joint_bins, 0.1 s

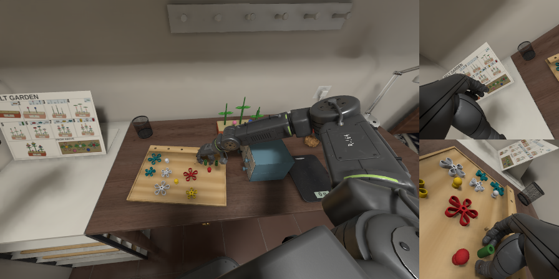R joints 88 48 -121 100 77 -22 8, 512 -156 27, 0 0 -100, 63 78 0, 27, tips 13 20 104, 20 59 105, 6 59 105, -8 34 55, -18 33 50. L joints 155 77 -133 119 88 -74 40, 459 336 353, 0 0 -100, -100 0 0, 81, tips 13 10 103, 18 -89 104, 3 -90 105, -11 -90 102, -24 -88 86. Torso joints 672. Base. Head -21 46. Camera 129 -28 594, 65 -25 -72, -35 -93 0

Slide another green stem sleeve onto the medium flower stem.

128 128 128 128 128 128 128 66 128 131 129 128 124 128 128 124 128 128 128 128 128 128 128 128 128 128 128 128 128 128 255 128 128 128 128 128 128 128 128 128 128 128 128 128 128 128 128 128 128 128 128 128
